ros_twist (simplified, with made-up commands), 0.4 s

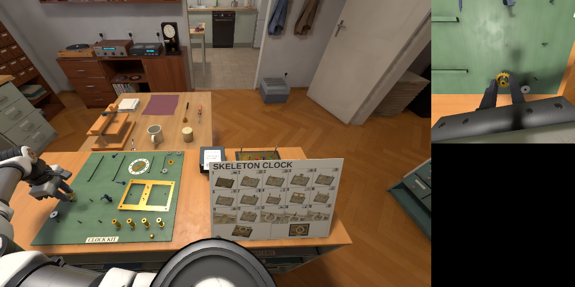R 578 573 61, 0 -1 -100, -97 -23 0, 25. Base. Camera 251 -2 662, 70 -2 -71, -3 -100 0

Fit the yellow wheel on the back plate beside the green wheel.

twist: {linear: {x: -0.001, y: -0.001, z: 0.000}, angular: {x: 0.00, y: 0.00, z: 0.00}}
gripper: {position: 0.000}
cmd_vel: {linear: {x: 0.000, y: 0.000}, angular: {z: 0.000}}
